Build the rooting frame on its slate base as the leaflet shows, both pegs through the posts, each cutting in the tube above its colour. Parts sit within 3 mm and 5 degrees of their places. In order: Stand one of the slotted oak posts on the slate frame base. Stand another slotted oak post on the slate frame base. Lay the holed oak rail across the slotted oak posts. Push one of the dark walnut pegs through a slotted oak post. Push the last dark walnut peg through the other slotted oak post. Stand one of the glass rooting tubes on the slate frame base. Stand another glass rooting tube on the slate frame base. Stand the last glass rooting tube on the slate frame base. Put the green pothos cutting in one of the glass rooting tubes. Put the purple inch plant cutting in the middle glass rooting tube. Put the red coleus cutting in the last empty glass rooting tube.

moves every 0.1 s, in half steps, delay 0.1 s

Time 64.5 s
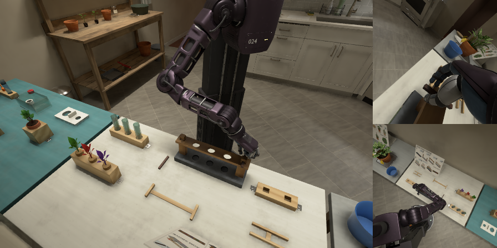C541 R555648371503600504592498461024t513520605i520557605m505558605r491534555l482532550e480595417

R502500502496504502500
R504500504492504501500
R504502504490504501500
R504502506490506501500
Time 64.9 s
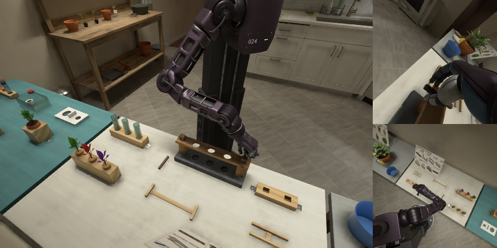C541 R556648371503600499591497459024t513520605i520557605m505558605r491534555l482532550e480595419

R504502506490506501500
R504500504490506503500t500504499i500499500m500499500
R504500502490506503500t500509498i500497499m500497499r500500499l501501499
R502500504t500503500i500499500m500499500r500499500l501500500
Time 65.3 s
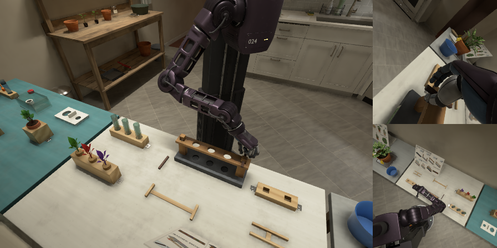C541 R556649372501600492589495455022t513523604i520557605m505557605r491534555l482532550e481597423

R502500502t500505499i500498500m500498499r500500499
Rt500499501i500498501m500498501r500500501l500500501
Rt500502500i500499500m500498500r500501500
Rt500502500i500496500m500497500r500500501
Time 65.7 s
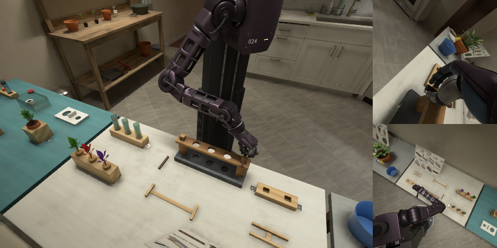C541 R556649372501600490589495454015t513527604i520554606m505555605r491534555l482533550e481598424

Rt500504500i500494500m500495500
Ri500495500
Rt500503500i500494500m500495500
Rt500499500i500499500m500495500
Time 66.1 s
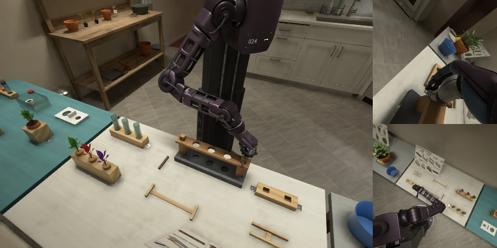C541 R556649372501600490589495454008t513529605i520550606m505550605r492534556l482533550e481598424

Rt500502499i499498499m500499499r500500499
Rt501508497i499497498m500498498r500500498l500500499
Rt501512496i499495498m500497498r500500497l501500498
Rt501510497
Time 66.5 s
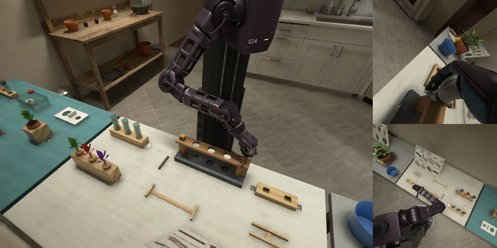C541 R556649372501600490589495454006t513530604i520548605m505549605r492534555l482533550e481598424

Rr500500498l501500498
Rr500500498l500500498
Rr500500498l500500498
hold
R500500498r500500498l500500498
R498500494
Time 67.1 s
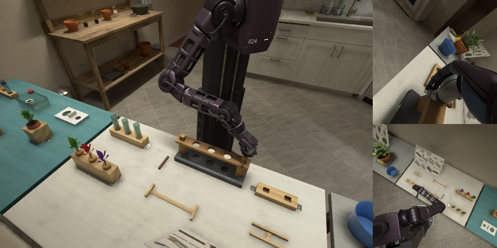C541 R556649372501600490589495454006t513530604i520548605m505549605r492534551l482533546e481598424

R498500494
R498500494m500496498r500501498l500501498
hold
hold
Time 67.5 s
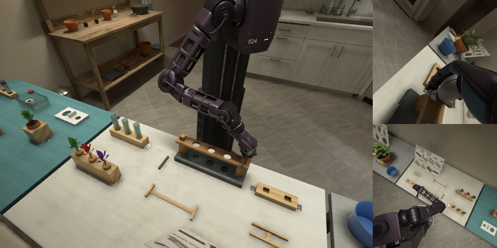C541 R555649371501600490589495454006t513530604i520548605m505549605r492534549l482533544e481597423

hold
R502500498r500501499l500501499
R500502498
R500502498
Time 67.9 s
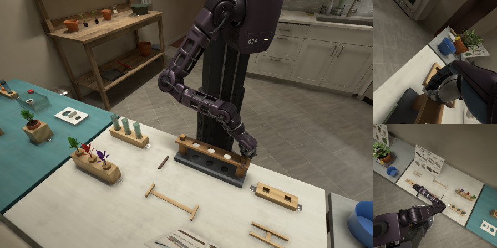C541 R555649371501600490589495454006t513530604i520548605m506549605r492535548l482535543e481597423

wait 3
Rt500504499i500498499m500498499
Rt500499500i500499500m500499500
R502500500502500498500t500498500i500502500m500502500
Rt500496500i500504500m500504500
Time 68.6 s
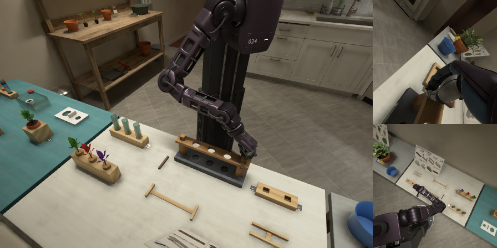C541 R555649370501600490589495454008t513529604i520549605m506550605r492535547l482535542e481597423

R500500500500500500500t500491500i501511500m500510500r500500501l500500501
Rt500489500i500509500l501498504
R502500500t500489500r500499505l500499503
Rt500492500r500499504l500499505
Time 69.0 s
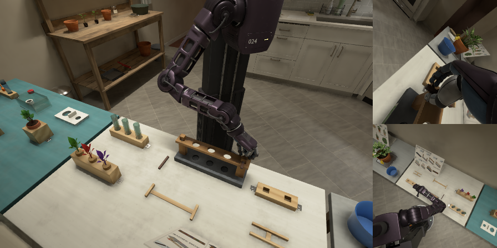C541 R555649370501600491589495454025t513521604i520558605m506559605r492535548l482534545e480597423

R502498500t500494500
R502488502r500500502l501499503
R502474504t500499500l501500501
R502458506t500504500r500500502l500500501
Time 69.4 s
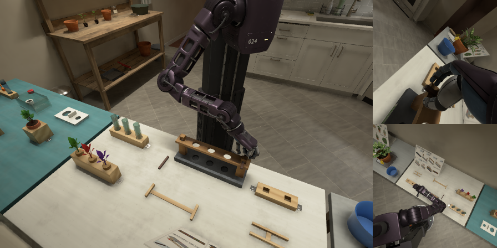C541 R555646371501600491589495454033t513514604i520559605m506560605r492534553l482533549e480596422

R502450506l500500501
R502456504t500504500r500500502
R502470502
R502486502
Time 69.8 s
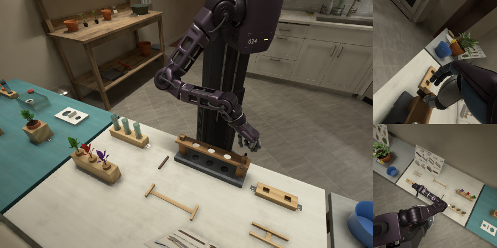C541 R555638371501600491589495454029t513518604i520559605m506560605r492534555l482533550e478594421

hold
hold
B499500499
B494495495
B484488486
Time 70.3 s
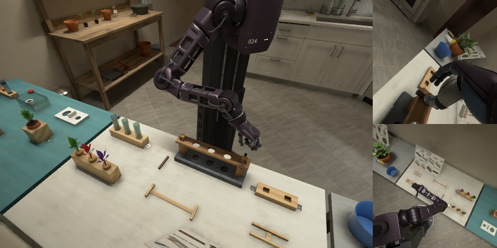C541 R555637372501600491589495454028t513519604i520559605m506560605r492534555l482533550e477594421

B473480476
B464473467
R495496508 B456468461
B452465458
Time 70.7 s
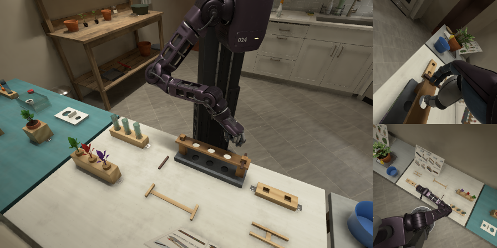C541 R537637379500600491586495448028t513519604i520559605m506560605r492534555l482533550e463594434

B451465457
B452466458
B458470462
B466475470
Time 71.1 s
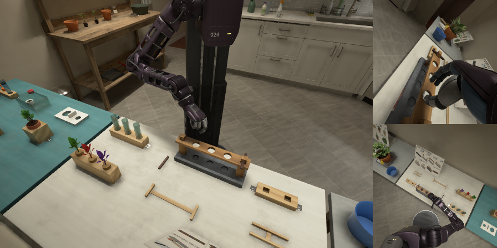C541 R504637399500600491578495438028t513519604i520559605m506560605r492534555l482533550e438594462

B476482478
B487490488
hold
hold
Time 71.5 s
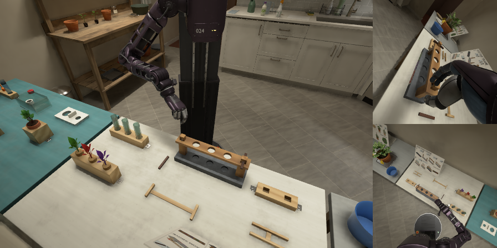C541 R488636411499600491574494433028t513519604i520559605m506560605r492534555l482533550e427594478

hold
hold
hold
hold
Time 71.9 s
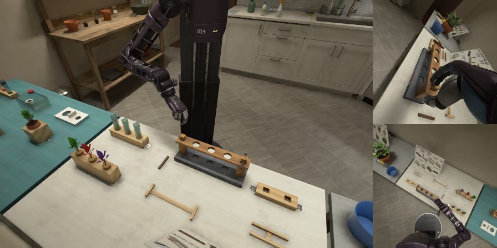C541 R488637410499600491574495433028t513519604i520559605m506560605r492534555l482533550e426594478

hold
hold
R491498489500498500500
R477498480500496500500
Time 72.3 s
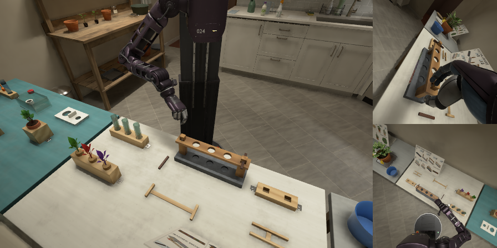C541 R488637410499600491574495433028t513519604i520559605m506560605r492534555l482533550e426594478

R460506469500492500500
R449518460500488500500
R443540458498484502500
R447562460498484502500
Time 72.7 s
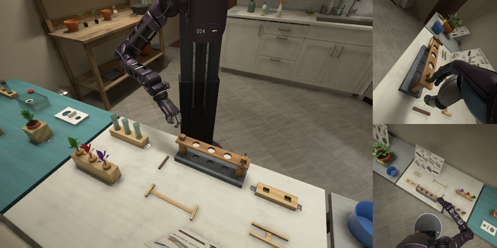C541 R480638404499600491578495437028t513519604i520559605m506560605r492534555l482533550e422589474

R461578463500484500500
R478584466500484500500
R496578472498486502500
R508568478498490502500
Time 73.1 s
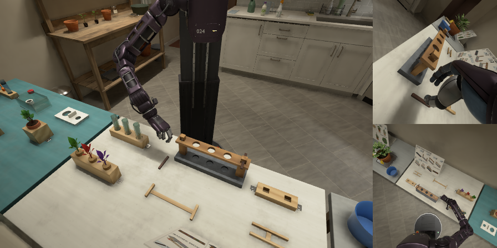C541 R471654396501600491585495447028t513519604i520559605m506560605r492534555l482533550e425589467

R513550487498492502500
R511530493
R506514498
R504504500
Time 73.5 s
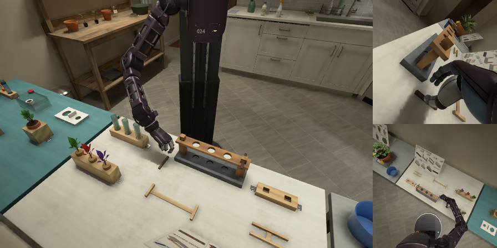C541 R472666392501599490588495452028t513519604i520559605m506560605r492534555l482533550e433595463

hold
hold
R502512500500498500500t500503500i500496500m500496500
R502526500
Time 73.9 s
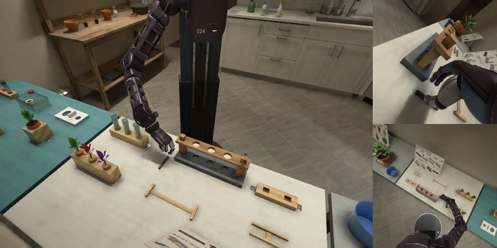C541 R473667392500599490588495453028t513519604i520559605m506560605r492534555l482533550e433595462

R502534498t500503500
R502536496t500501500
R502532496t500506499i499497499m499497499r500500499l500500499
R500526498t499500500i500499500m499499500r500499500l501500500
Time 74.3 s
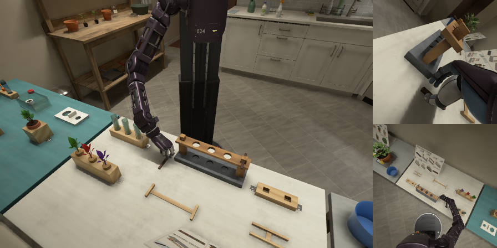C541 R473674392501599490588495453021t513522604i520555605m506556605r492534555l482533550e438598461

R502520500t500504499i500497499m500497499r500500499l500500499
R502516500t500498501i500501501m500501501r500500501l500500501
R502510500t500503500i500499500m500499500r499500500l500500499
Rt500501501m500499501r500500501l500500501
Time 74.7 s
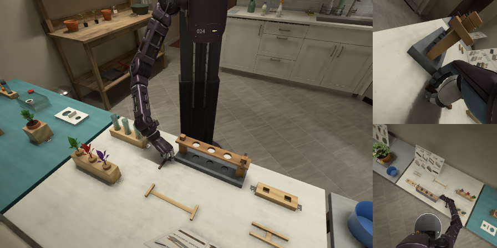C541 R473678391501599490588494453017t513525604i520554605m505554605r492534555l482533550e442600459

Rt500501500m500498500l501500500
Rt500506499i499496500m500496499r500500498l500500499
Rt500508498i499495499m500495498l501500498
R502502500
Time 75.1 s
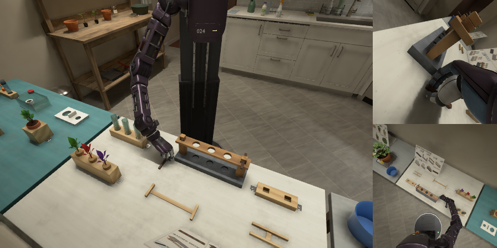C541 R473678391500599490588495453011t513527604i519551605m505551605r492534554l482533549e442600459

R504500500t500497501i501503500m500503501r500500502l500500501
Ri501502501m500502501r500500502
Rt500502500i500499500m500499500r500500501l500500501
Rt501506498i499495499m500496498r500500497l500500498
